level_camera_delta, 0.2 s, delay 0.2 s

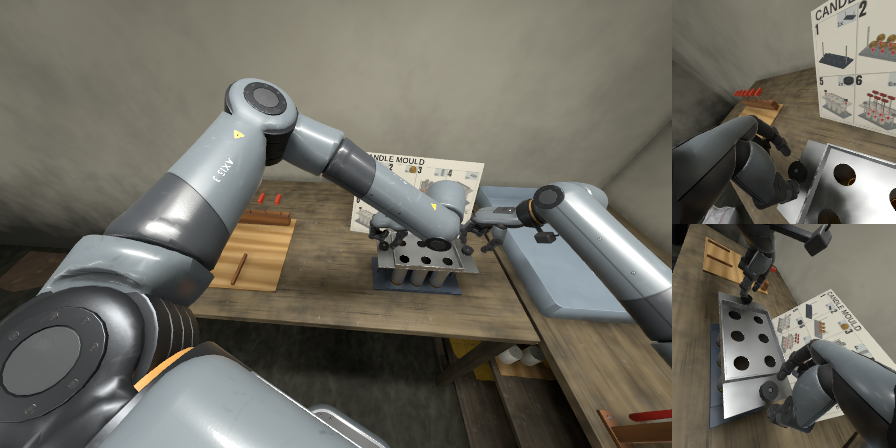R 385 471 405, 1 100 -1, -67 1 74, 21, tips 17 20 124, 26 72 125, 6 44 75, -13 40 67. L 136 471 415, 0 100 0, 80 0 -60, 20, tips 16 -21 123, 26 -72 125, 6 -44 74, -13 -40 67. Base. Head 27 45. Camera 648, 0 70 71, 100 0 0

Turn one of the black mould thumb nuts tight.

R493513499500508500498t500502500i500499500m500500500r500501500 L499512501500507500494t501498500i500501500m500500501r500500499 B500500500
